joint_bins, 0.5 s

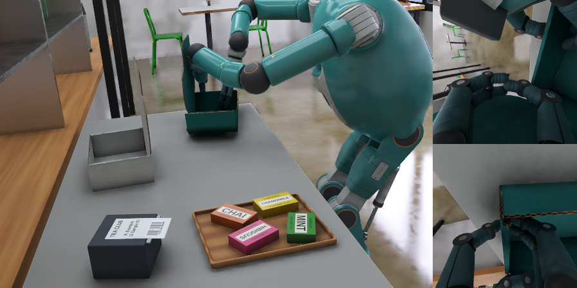R joints 102 59 -88 121 64 -70 1, 478 -114 35, 31 5 -95, 1 100 5, 7, tips 0 -12 143, 12 13 145, -12 12 146. L joints 84 26 -48 76 91 -58 -39, 552 -149 110, 0 -79 -62, 1 62 -79, 0, tips 0 7 129, 12 -3 130, -12 -3 130. Torso joints 416. Base. Camera 443 1693 550, 4 -93 -35, -100 -1 -8

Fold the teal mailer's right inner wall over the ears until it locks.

128 128 128 127 129 128 127 0 128 128 128 128 129 129 128 129 129 122 121 127 118 127 133 117 0 128 128 128 128 128 128 128 128 128 128 128 128 128
